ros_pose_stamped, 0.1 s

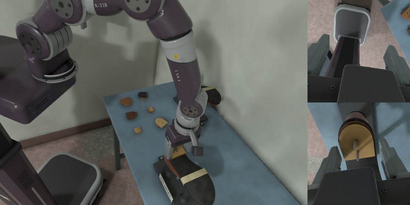R 78 -605 169, 0 1 -100, 71 -70 0, 66. L 348 -35 372, 0 0 -100, 0 -100 0, 94. Base. Camera -311 -615 730, 70 20 -69, 36 -93 9
right_pose: {position: {x: 0.0780, y: -0.6045, z: 0.1688}, orientation: {x: -0.923, y: -0.386, z: -0.003, w: 0.002}}
right_gripper: {position: 0.0656}
left_pose: {position: {x: 0.3484, y: -0.0347, z: 0.3723}, orientation: {x: -1.000, y: 0.000, z: 0.001, w: 0.001}}
left_gripper: {position: 0.0940}
base: {forward: 0.0000, left: 0.0000, turn_left: 0.000}

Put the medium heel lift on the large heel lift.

right_pose: {position: {x: 0.0781, y: -0.6043, z: 0.1754}, orientation: {x: -0.923, y: -0.386, z: -0.003, w: 0.002}}
left_pose: {position: {x: 0.3481, y: -0.0343, z: 0.3724}, orientation: {x: -1.000, y: 0.000, z: 0.000, w: 0.001}}
base: {forward: 0.0001, left: -0.0001, turn_left: 0.000}
